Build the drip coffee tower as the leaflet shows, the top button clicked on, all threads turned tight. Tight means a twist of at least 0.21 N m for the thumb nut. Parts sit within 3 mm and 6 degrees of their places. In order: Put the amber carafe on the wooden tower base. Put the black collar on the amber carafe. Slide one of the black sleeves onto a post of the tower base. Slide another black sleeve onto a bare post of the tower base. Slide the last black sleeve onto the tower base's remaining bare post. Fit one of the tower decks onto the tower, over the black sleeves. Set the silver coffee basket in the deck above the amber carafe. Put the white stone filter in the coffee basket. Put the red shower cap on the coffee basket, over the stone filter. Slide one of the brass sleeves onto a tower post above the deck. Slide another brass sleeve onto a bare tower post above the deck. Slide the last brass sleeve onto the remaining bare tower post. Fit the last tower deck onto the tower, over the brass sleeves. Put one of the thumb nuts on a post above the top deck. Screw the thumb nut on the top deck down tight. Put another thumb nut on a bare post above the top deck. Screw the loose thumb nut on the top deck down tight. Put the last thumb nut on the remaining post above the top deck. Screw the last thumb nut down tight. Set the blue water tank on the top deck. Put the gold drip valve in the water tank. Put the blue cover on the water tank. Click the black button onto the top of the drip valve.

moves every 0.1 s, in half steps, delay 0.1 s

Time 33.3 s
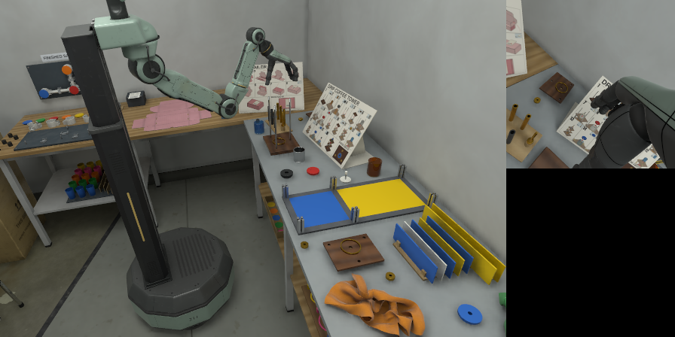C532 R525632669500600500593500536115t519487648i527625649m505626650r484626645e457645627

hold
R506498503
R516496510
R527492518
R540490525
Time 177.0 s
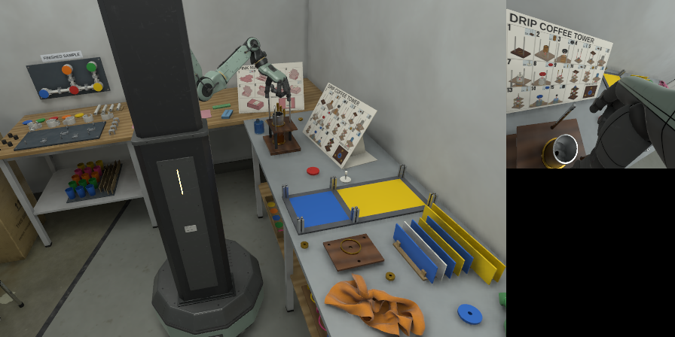C532 R520645649499600501585501448077t519492649i523622650m507555606r487548579e436612599

Rm501497485
Rm501499494
hold
R504496493t500503501i499491502
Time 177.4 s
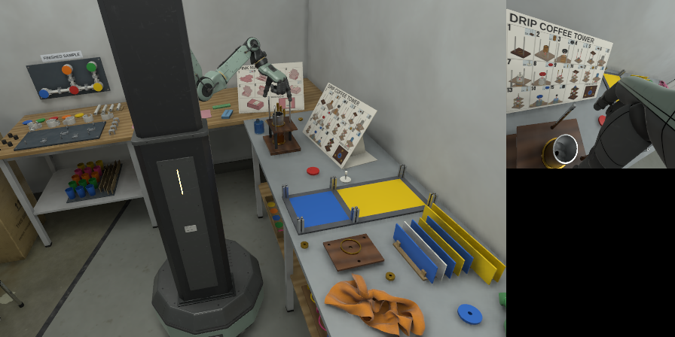C532 R520646649499600501585501448083t520487647i520625648m508553590r487548579e436612599

R514492480500498500500t500507501i500488501
R528492463500494500500t500510501i500486501
R541492448500492500500t500511500i500489500
R548496438499492499500t500510500i500490500
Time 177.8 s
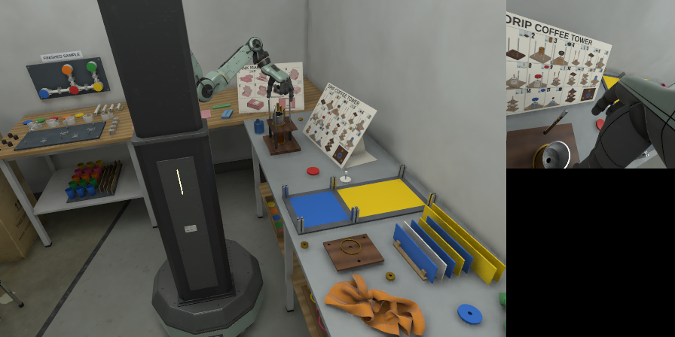C532 R525644641499600501587501451064t520497649i520609650m508553590r487548579e437612596

R549502436499492499500t500510500i500490500
R548508438500492500500t500510500i500489500
R549512436501492499500t500511500i500489500
R549514436500490497500t500511500i500489500
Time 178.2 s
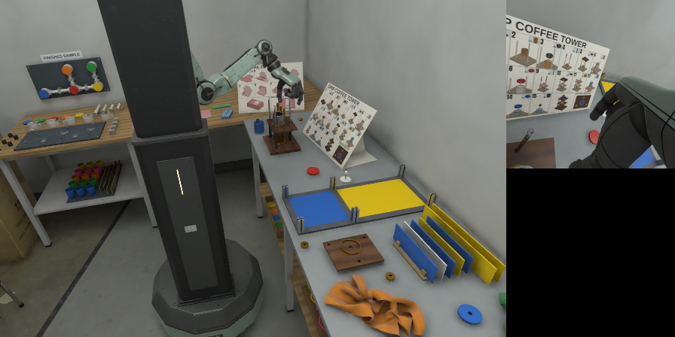C532 R536645627499600501590501457045t520510649i520596650m508553590r487548579e439613591

R547516436499490499500t500511500i500489500
R547516436499492499500t500511500i500489500
R548516438500492497500t500510500i500495500
R549518439500492497500t500510500i501495500
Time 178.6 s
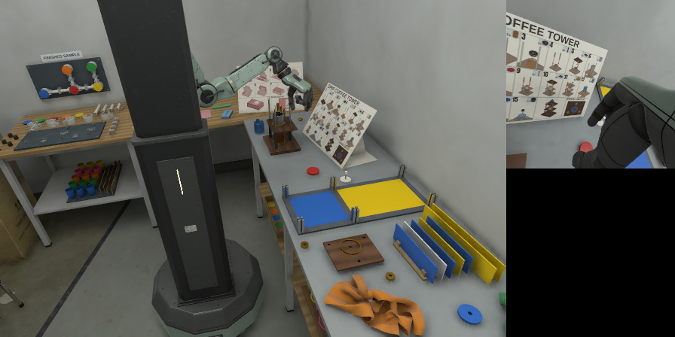C532 R547649613499600500593501464026t520523649i520583650m508553589r487548579e442613586

R548520438500492500500t500506500i500499500
R548520438500492500500t501510498i502485497m500500499r500501499
R548518438500492497500t500499500i500499500m499500500r500501500
R548518438500492497500t500501500i500500501r500500501
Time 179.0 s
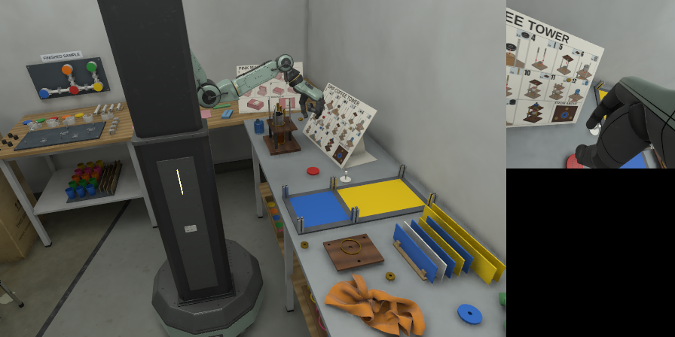C532 R558653599499600500595501470012t520532648i521574649m508553589r487549579e447612582

R548520438499492499500t500508499i501494499m500500499r500499500
R548520438499492499500t502528492i504474491m500500496r500500497
R548520438500492497500t499500500i499503500m500500501r500501500
R548520438500492497500m500500502r500500501
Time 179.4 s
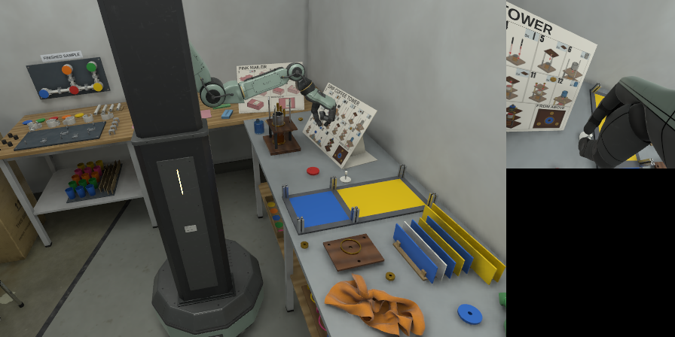C532 R569658585499600500597501476000t521546645i523563646m508553587r487549578e454609577

R548518438500492497500
R547518439501492499500
R547520439500492500500
R547518439499492499500
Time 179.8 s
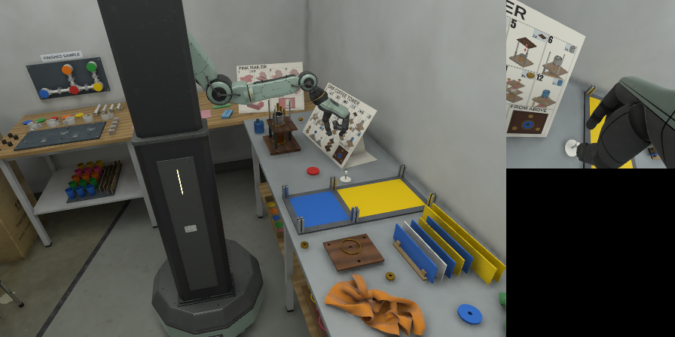C532 R579663572499600500598501482014t519532648i520579650m508553590r487548580e463604572

R547516442500492497500
R537516452500492497500
R524516467
R511518486
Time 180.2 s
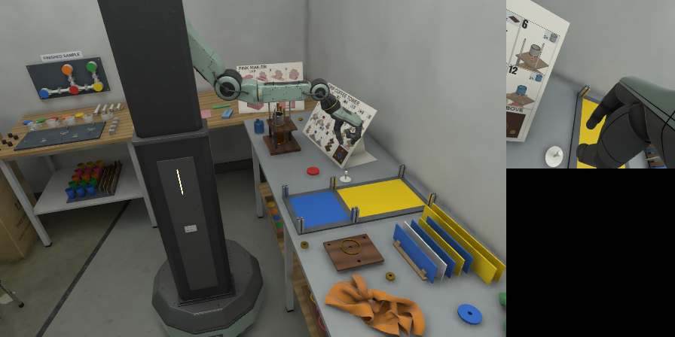C532 R587666561500600500599500487015t519532648i520579650m508553590r487548580e471599567

R503518497
R501512501500500500500
R501506501
hold
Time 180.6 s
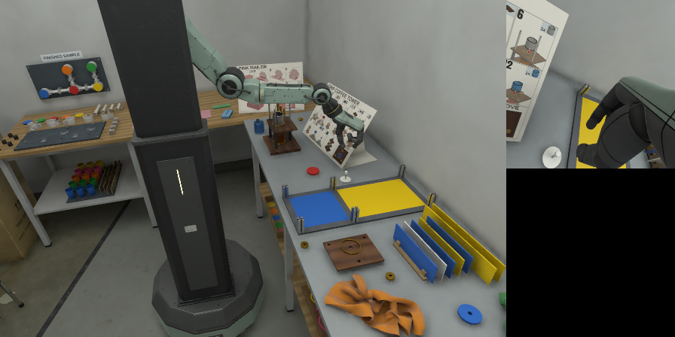C532 R588669561500600500599500487015t519532648i520579650m508553590r487548580e473597566

hold
hold
R499502501
R499514501e499516501
